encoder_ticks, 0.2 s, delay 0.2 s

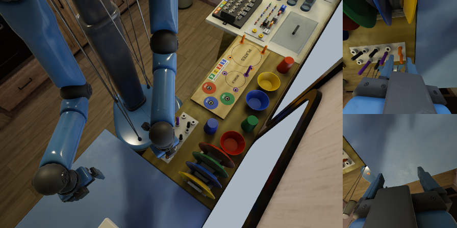R joints 34 7 107 0 -113 -34, 399 -432 943, 0 0 -100, 0 -100 0, 94. L joints -42 30 61 0 -91 38, 474 -144 881, 0 0 -100, -8 -100 0, 34. Torso joints 766. Base. Camera 644 -232 1671, -32 24 -91, 66 75 -3
2436,2124,3262,2048,757,1660,94,1566,2394,2737,2047,1011,2480,34,766,0,0,2048

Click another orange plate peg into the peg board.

2436,2125,3261,2048,758,1660,94,1568,2415,2629,2047,1099,2479,34,766,0,0,2048
